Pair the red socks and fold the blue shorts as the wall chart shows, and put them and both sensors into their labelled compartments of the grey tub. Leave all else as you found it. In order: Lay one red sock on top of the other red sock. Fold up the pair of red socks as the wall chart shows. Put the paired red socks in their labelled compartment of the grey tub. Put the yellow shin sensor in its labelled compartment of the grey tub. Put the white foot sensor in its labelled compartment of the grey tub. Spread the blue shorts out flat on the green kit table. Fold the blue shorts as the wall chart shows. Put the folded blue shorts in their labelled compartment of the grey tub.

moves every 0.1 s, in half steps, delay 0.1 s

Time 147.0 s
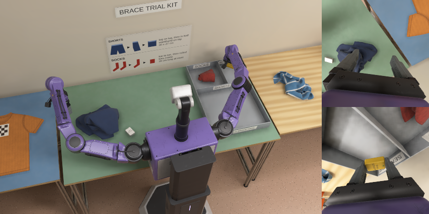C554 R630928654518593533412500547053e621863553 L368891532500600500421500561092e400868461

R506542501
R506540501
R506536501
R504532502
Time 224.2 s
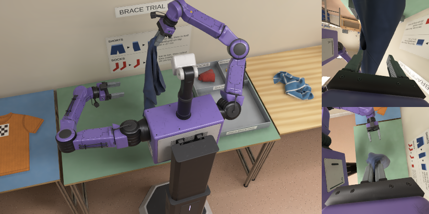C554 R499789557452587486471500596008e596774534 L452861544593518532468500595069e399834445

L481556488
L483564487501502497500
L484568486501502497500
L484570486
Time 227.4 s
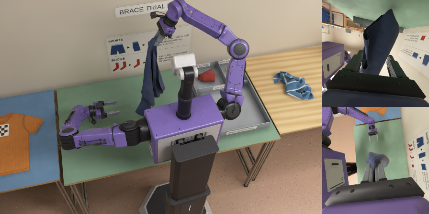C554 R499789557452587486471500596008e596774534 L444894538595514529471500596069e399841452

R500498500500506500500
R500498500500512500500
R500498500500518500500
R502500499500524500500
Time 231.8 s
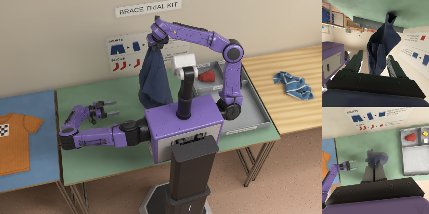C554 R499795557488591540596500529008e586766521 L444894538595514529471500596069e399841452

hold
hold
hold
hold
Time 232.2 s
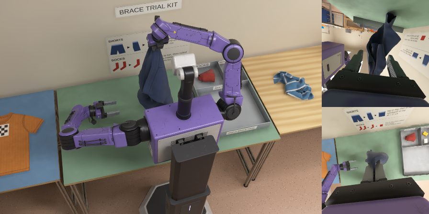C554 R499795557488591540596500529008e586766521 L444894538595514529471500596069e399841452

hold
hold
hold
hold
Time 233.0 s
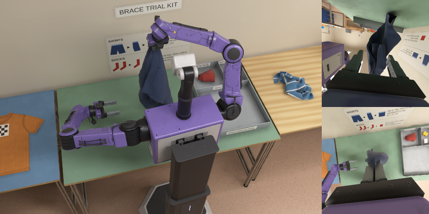C554 R499795557487591540596500529008e586766521 L444894538595514529471500596069e399841452

hold
hold
hold
hold
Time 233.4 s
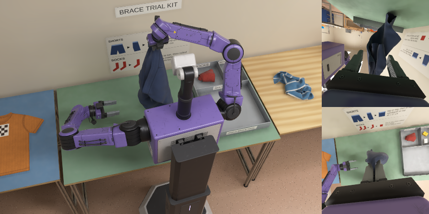C554 R499795557487591540596500529008e586766521 L444894538595514529471500596069e399841452

hold
L507494503500502500500
L512488504500504500500
L521480508502506499500
L526474507501508497497
L532468510500510496500
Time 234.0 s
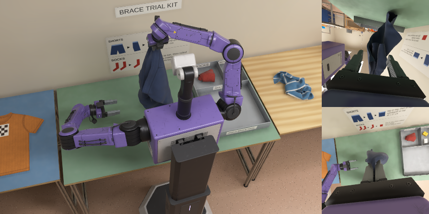C554 R499795557488591540596500529008e586766521 L446893539595514527473500596069e399841452

L535464511500512496500
L537462514500512496500
L540460515501512497496
L542456514501512494500
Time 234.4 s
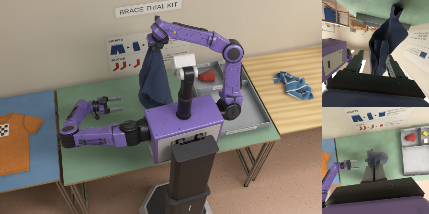C554 R499795557488591540596500529008e586766521 L451887540597511521478500598066e399841455

L544454515501514494500
L544454515501514494500
L543454516501514494496
L543456516501514494500
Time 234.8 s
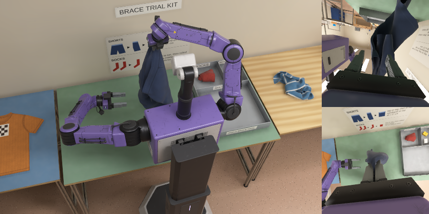C554 R499795557488591540596500529008e586766521 L458880543599509514486501599062e399841459

L540458515500512496500
L539460513501512497500
L536462513501510497497
L533466512502510496500
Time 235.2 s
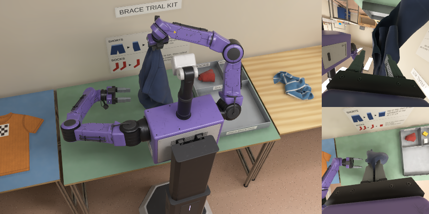C554 R499795557488591540596500529008e586766521 L465873546600506507493501600058e400841464

L530470510501510497500
L524476509501508497500
L519480507501506497500
L512486504
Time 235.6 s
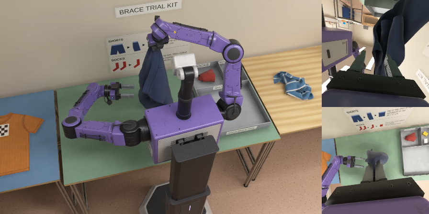C554 R499795557488591540596500529008e586766521 L470868547600505501499500600055e401840468

hold
L502498499
hold
hold
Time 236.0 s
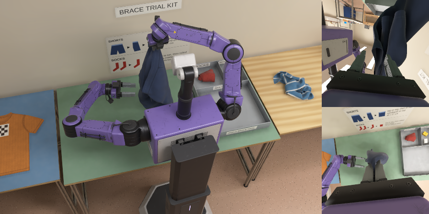C554 R499795557487591540596500529008e586766521 L471867548600504500500500600055e401840469

L506500501
L509500504500500500503
L516500507
L521500508
L526500507
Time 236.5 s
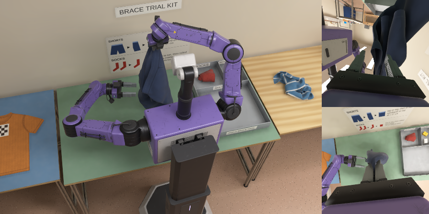C554 R499795557488591540596500529008e586766521 L473867549600504500500500600058e401840470

L529500505
L533502503
L537502503
L540502501
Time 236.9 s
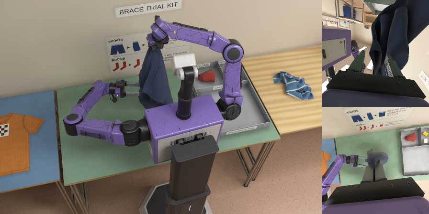C554 R499795557487591540596500529008e586766521 L477867550600504500500500600058e401841472

L542500500
L541500498e503512505
L538500497e503510505
L535502495
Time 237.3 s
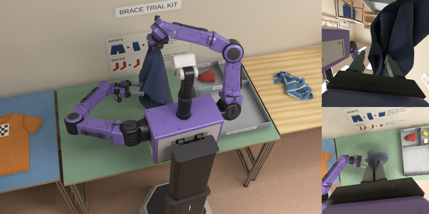C554 R499795557487591540596500529008e586766521 L484867550600504500500500600058e402841474

L527500498
L518500498
hold
hold
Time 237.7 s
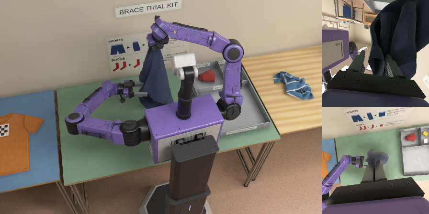C554 R499795557488591540596500529008e586766522 L488867549600504500500500600058e403843475

hold
hold
hold
hold
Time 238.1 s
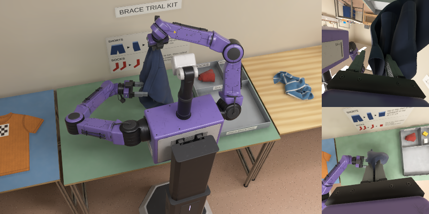C554 R499795557488591540596500529008e586766522 L488867549600504500500500600058e403843475

hold
hold
hold
hold
hold
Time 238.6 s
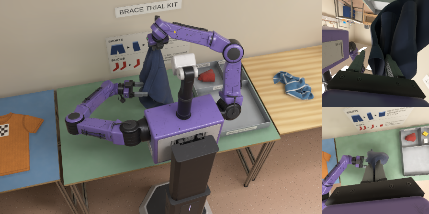C554 R499795557487591540596500529008e586766522 L488867549600504500500500600058e403842475

hold
hold
L502500499500500500460
L502500499500500500460
L502500499500500500460
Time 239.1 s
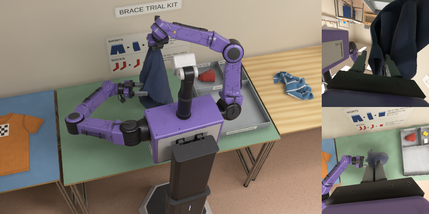C554 R499795557487591540596500529008e586766522 L488867549600504500500500600034e403842475

L500500500500500500490
L500500500500500500495
L500500500500500500495
hold
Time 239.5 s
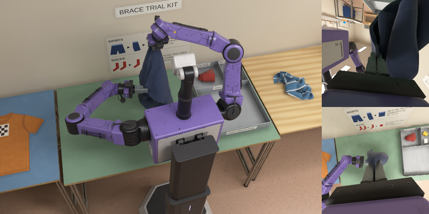C554 R499795557487591540596500529008e586766522 L488867549600504500500500600007e403843475

hold
hold
hold
hold
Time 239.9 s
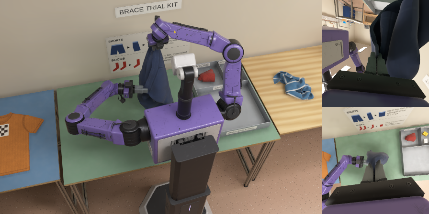C554 R499795557487591540596500529008e586766522 L488867549600504500500500600007e403843475

hold
hold
hold
hold
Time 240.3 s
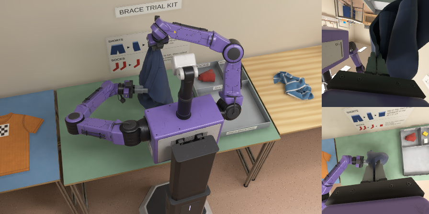C554 R499795557488591540596500529008e586766522 L488867549600504500500500600007e403843475

hold
hold
hold
hold
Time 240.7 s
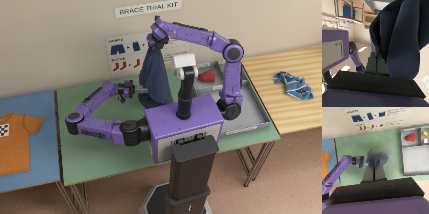C554 R499795557487591540596500529008e586766522 L488867549600504500500500600007e403843475

hold
R502498503499502503500 L503492493496498500500
R504498510499506503500 L508486486489496502500
R504498518499510506500 L512478481485494502500
R507498522500512507500 L517472475482494504500
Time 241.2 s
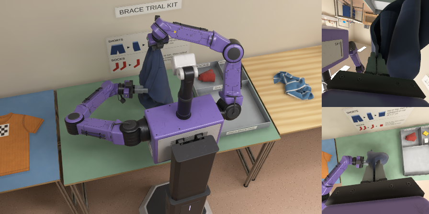C554 R499795558487591540596501528008e586766522 L489867549600504501499502600007e402842474

R507498526499514510500 L520468471479494504500
R509498530497516511500 L523464469474492504500
R508498532497518511500 L525462468472490504500
R511498536498520513500 L527458467470490505500
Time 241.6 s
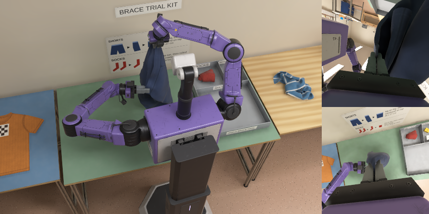C554 R500795562486591540598506521008e587767523 L492862545600506504495513599007e401839469

R511498536498522513500 L528456466469490503500
R512498538498522513500 L530456465467490504500
R513498539498522513500 L534454467465488505500
R513498539498522513500 L534454467465488505500
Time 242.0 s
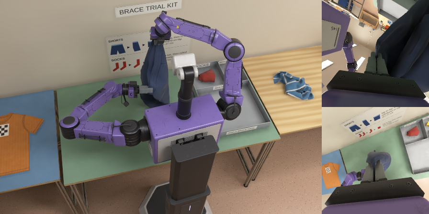C554 R501795568485590540599513509008e588768525 L496855539599510509489530595007e399835463

R513498539498524513500 L533454470465488505500
R514498538498524513500 L532456473465488505500
R515498535498522513500 L531458478465488505500
R515498535498522513500 L532460480467490504500
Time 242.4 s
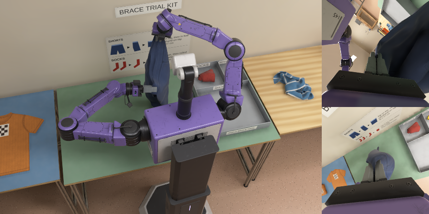C554 R503795574484590541598520496008e589769527 L501848534598515513481548586006e399831459

R517500534499522510500 L533460484467490504500
R518504533499522510500 L535462488467490504500
R518508533499522510500 L539462490465488505500
R521512534499522510500 L542462492465488505500
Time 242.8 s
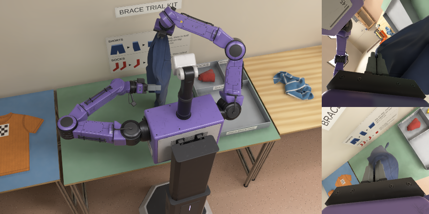C554 R506795580483589542595526484008e591770529 L507841532597520516475562574006e399827459

R522518536497524511500 L548460494463486504500
R525522536498524513500 L552460496463486504500
R525526536498526513500 L556460496461486505500
R527528535500524512500 L560460498461486505500
